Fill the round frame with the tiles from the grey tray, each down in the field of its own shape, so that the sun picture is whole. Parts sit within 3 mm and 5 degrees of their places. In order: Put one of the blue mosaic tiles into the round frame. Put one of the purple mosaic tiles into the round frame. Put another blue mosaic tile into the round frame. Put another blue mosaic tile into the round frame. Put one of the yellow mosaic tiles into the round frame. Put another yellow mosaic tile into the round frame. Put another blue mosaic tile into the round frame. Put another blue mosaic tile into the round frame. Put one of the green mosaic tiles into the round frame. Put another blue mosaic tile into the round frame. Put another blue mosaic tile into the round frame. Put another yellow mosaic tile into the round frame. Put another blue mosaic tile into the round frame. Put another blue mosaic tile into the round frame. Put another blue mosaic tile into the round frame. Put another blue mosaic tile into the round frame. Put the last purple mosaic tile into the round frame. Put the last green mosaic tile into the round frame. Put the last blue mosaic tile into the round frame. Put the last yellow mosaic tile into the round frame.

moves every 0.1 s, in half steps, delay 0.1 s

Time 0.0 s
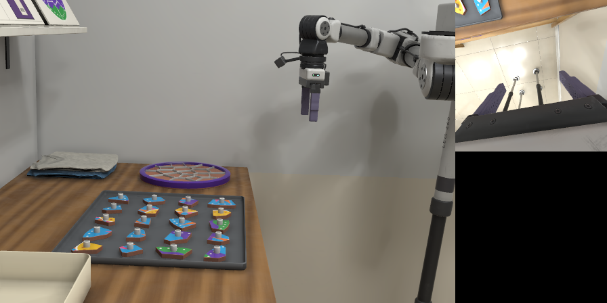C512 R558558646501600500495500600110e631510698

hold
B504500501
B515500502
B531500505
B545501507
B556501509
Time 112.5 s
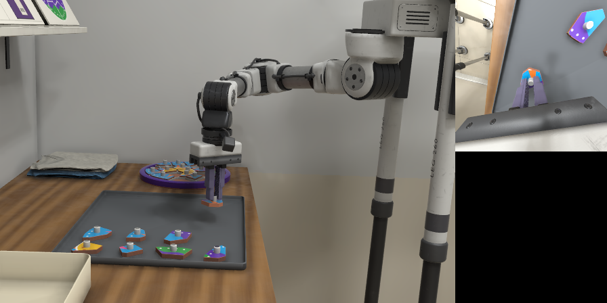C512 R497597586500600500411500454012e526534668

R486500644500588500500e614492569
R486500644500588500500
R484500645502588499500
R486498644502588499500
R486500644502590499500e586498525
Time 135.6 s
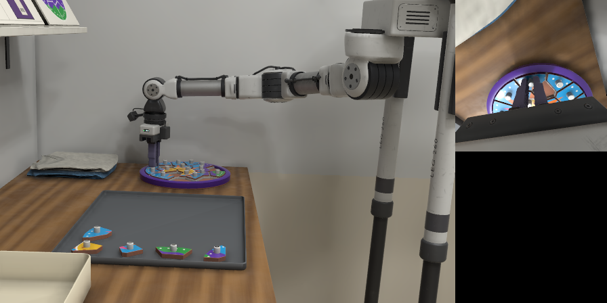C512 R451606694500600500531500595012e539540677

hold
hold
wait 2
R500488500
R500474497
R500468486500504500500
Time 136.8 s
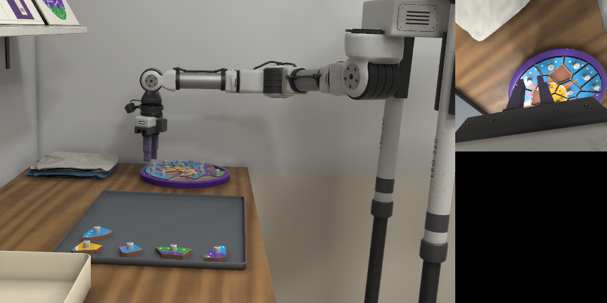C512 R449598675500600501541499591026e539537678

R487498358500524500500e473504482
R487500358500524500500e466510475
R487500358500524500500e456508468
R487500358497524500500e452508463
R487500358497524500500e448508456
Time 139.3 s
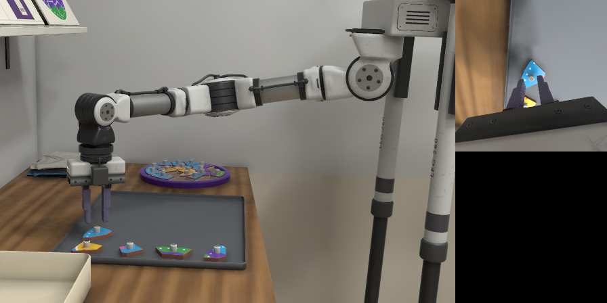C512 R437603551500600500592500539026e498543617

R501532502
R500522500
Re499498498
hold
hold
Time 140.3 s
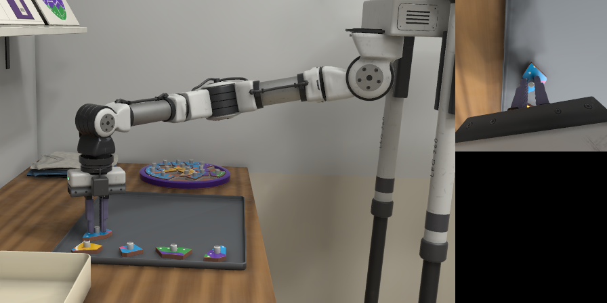C512 R437609551500600500592500539012e499545616

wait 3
R500484500
R501470502
R505458514500494500500
R512458531500486500500
R519462562500472500500e512482567
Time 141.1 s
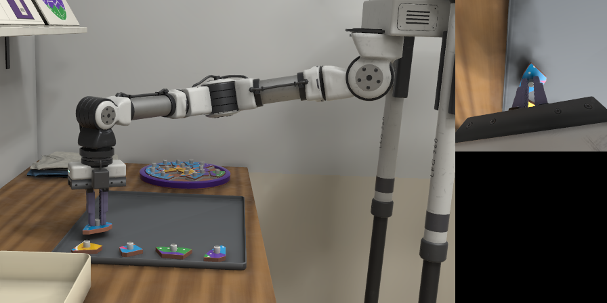C512 R438604552500600500591500541012e499543618

R530472589500458500500e525488592
R540484616502448499500e539492612
R545492632502440499500e551494618
R546498639500436497500e563496619
R547500641500436497500e573500612
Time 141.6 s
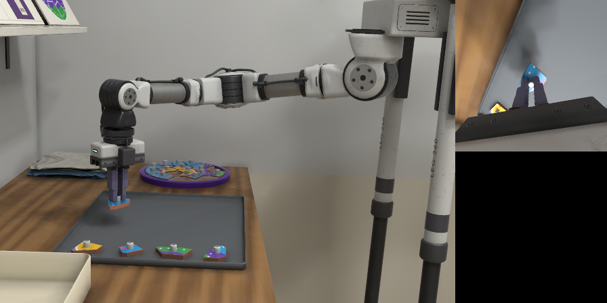C512 R447597579499600501566500575012e510540648

R547500641502436499500e576494603
R547500638502436499500e586492599
R547500638502436499500e589492589
R547502638500436497500e592492580
R547502641500436497500e594488571
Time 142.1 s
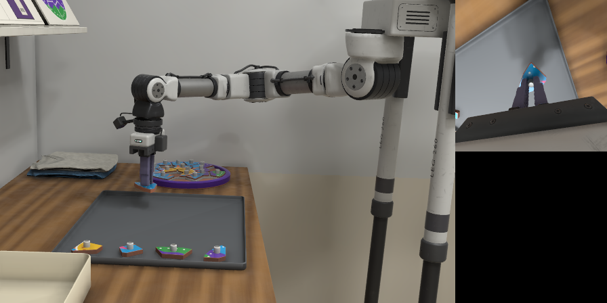C512 R457597610500600501520500598012e527539668

R546500639500436500500e595486563
R546500639500436500500e598486556
R547502633502436499500e592490545
R541506615502444499500e576494532
R531506590502456499500e556494522
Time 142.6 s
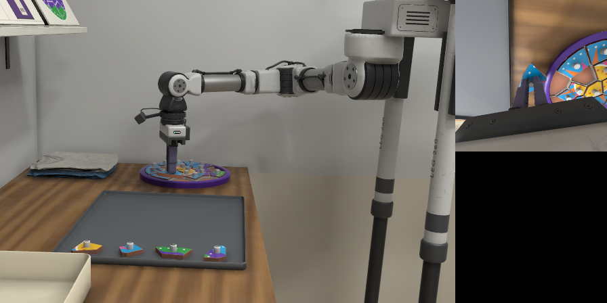C512 R469598645500600500465500594012e551536684

R521506561500470500500e535496512
R512504538500482500500
R505502518
R502500506
hold
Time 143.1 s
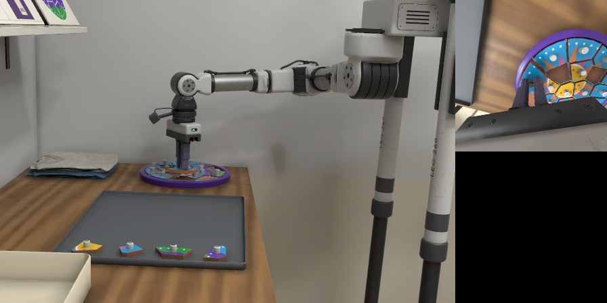C512 R474599660500600500443500582012e560536687

hold
R500514500
R498528501
R498532501
R500524500
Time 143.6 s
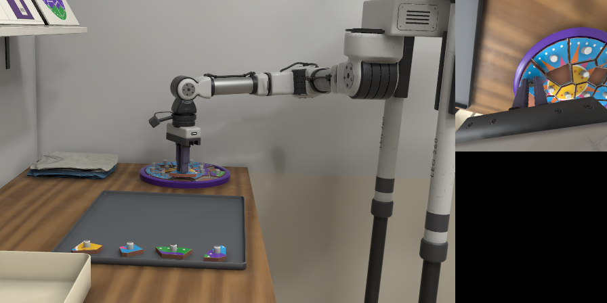C512 R474602661501600500443500582012e560537687

R500518500
R500514500
R500510500
hold
hold
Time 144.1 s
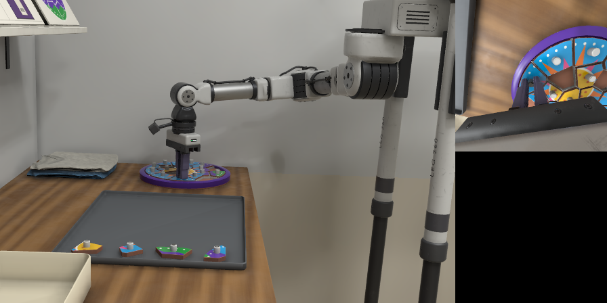C512 R474606661500600500443500582012e560540687

R500502500500500500514
hold
hold
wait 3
R500486500
R500474497
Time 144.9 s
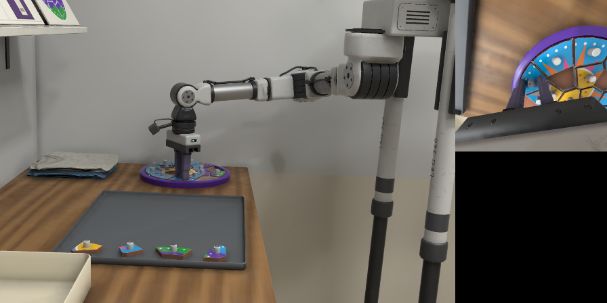C512 R474606661500600500443500582026e560540686

R504468488500502500500e497478502
R507470471500508500500
R510476442500516500500
R517482413500524500500
R522490387500530500500e472502491
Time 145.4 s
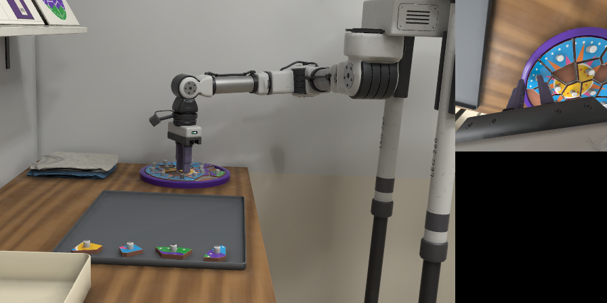C512 R476600655500600500448500585026e560536687

R524494374500534500500
R525498368500534500500
R525500368499536498500e443516474
R525500368499536498500e437518469
R527500367500536500500e429516461
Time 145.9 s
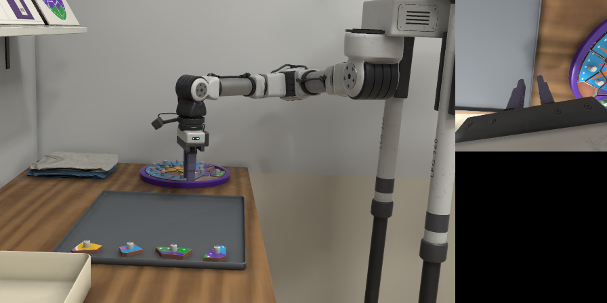C512 R482598623500600501474499597026e549539683

R527500367498536501500e425522452
R527502367498536501500e420518444
R525500368499536498500
R525500368499536498500
R525500368497536500500
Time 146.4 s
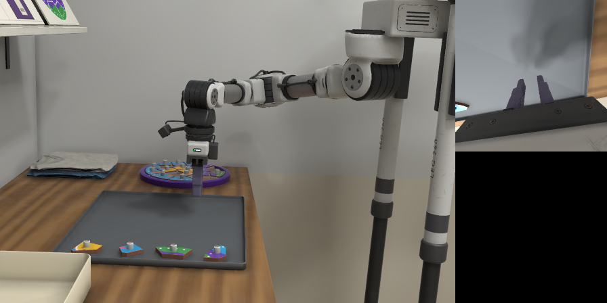C512 R488598590500600501506499600026e529543669

R527500367498536501500e422516406
R527500367500536500500e424512394
R525500368500536500500e431514387
R525508368498536501500e442520382
R525512371498536501500e452518382
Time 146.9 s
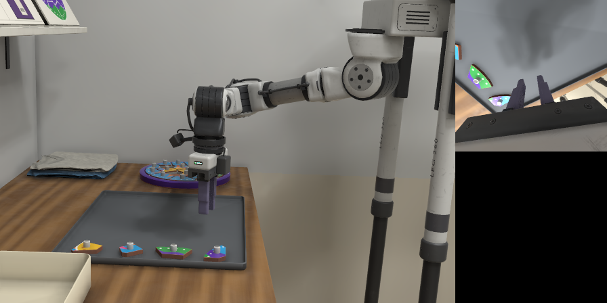C512 R495598556500600501537499593026e509548644

R522518387498530501500e467518396
R519520411500524500500e479516414
R512518440500516500500e490514444
R506514464498510501500e496510466
R501508484e499506488
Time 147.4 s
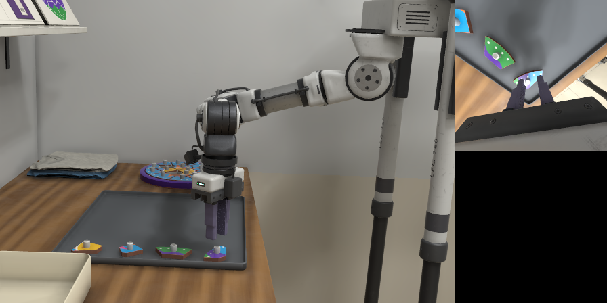C512 R500602530500600502558498581026e501552619

Re500502497
hold
R500500500
R500502500
R500514500
R500526500
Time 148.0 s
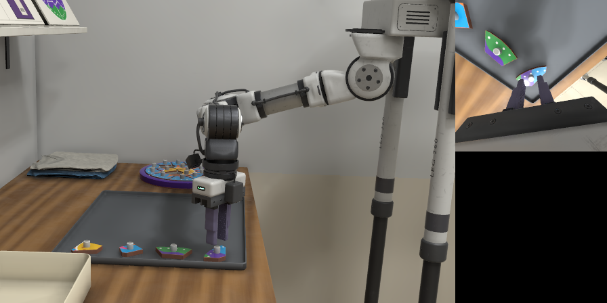C512 R500603528500600501560500580026e501553617

R500528500
R500520500
R500510500
R500504500
hold
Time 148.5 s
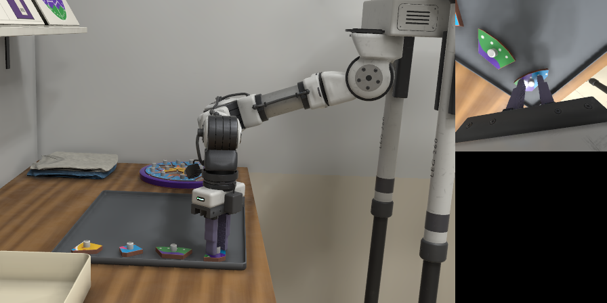C512 R500609528500600501560500580026e502556617

R500500500500500500474
hold
hold
hold
hold
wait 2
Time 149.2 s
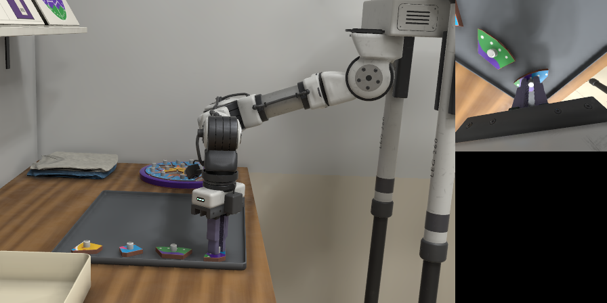C512 R500609528500600501560500580012e502556617

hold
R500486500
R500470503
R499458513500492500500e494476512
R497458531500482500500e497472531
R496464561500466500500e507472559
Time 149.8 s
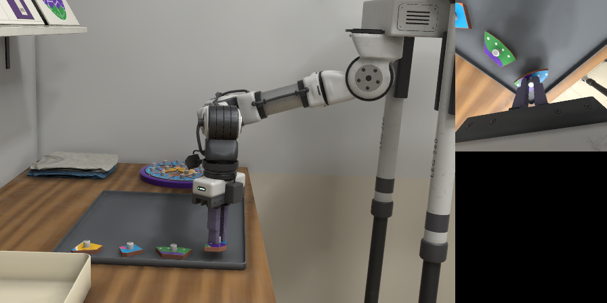C512 R500603529499600501557500582012e501553618

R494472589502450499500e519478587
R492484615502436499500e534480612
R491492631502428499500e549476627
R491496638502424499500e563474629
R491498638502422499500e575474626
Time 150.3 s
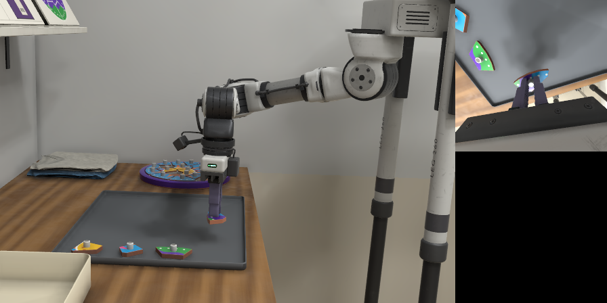C512 R498597556499600500509500600013e508547642

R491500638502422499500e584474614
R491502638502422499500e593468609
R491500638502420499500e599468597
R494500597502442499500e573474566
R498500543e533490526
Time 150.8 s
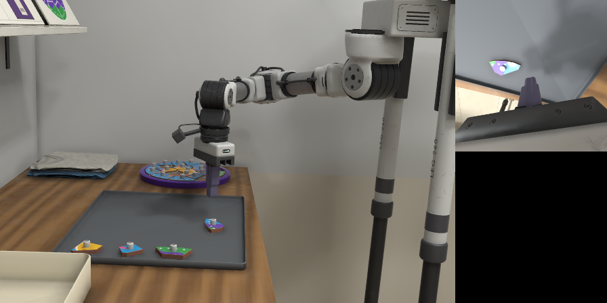C512 R496597591500600500444500583000e530540671

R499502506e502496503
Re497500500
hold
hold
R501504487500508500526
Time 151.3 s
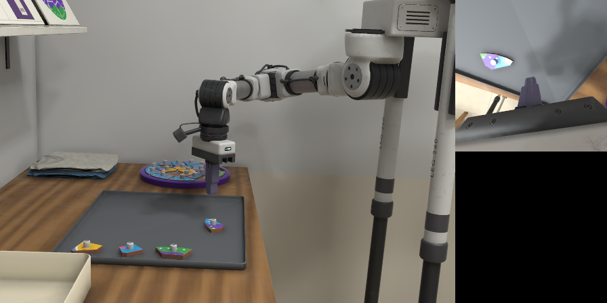C512 R496597593500600501440500580000e534539674

R502508472500520500500
R506514445500542500500
R506518425500558500500
R508520417500562500500
R506518425500556500500e451530444
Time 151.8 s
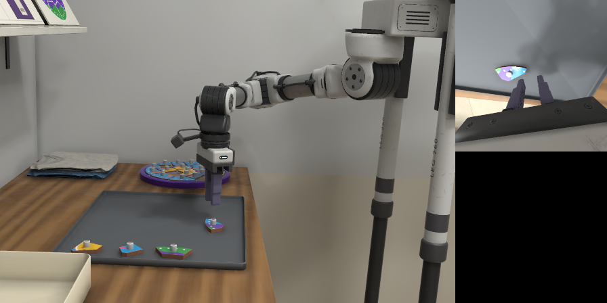C512 R497601579501600501473499596026e524545664

R506512445498542501500e466518458
R503508466498526501500
R501504484498512501500
hold
hold
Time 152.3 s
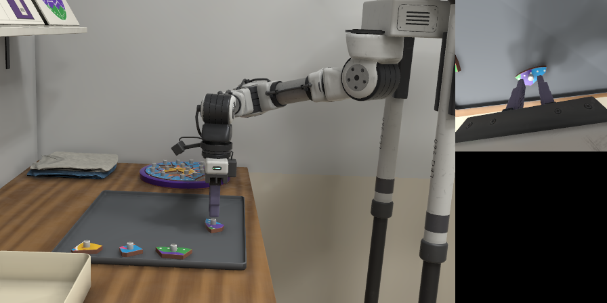C512 R498603570500600500495500600026e519548658

hold
R500516500
R499528498
R499530498
R500520500
R500510503
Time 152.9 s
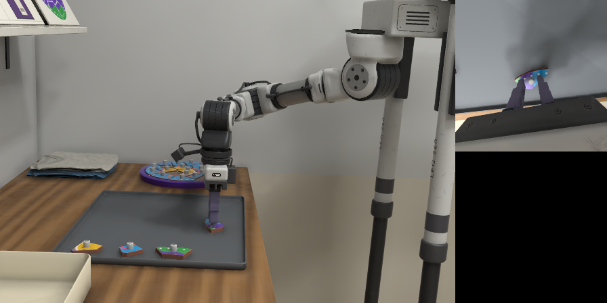C512 R498607570500600500494500600026e520550658

hold
R500500500
R500500500500500500474
hold
R500500500
hold
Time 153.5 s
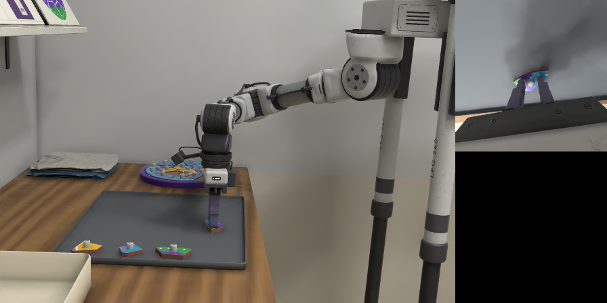C512 R498609570500600500494500600022e520551658

hold
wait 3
R500486500
R500470503
R499460513500492500500
R499458530502480499500
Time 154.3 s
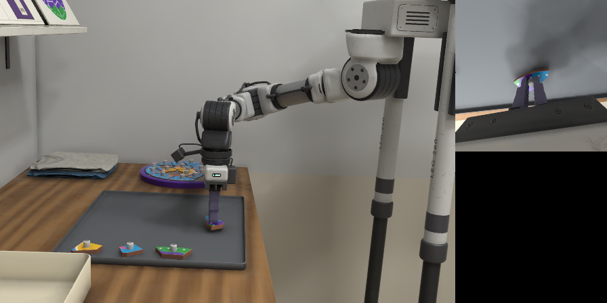C512 R498606570500600500494500600012e520550658

R496464561500462500500e534462545
R494474589500446500500e560458568
R492484615500430500500e584458583
R490490629502420499500
R490496636502414499500
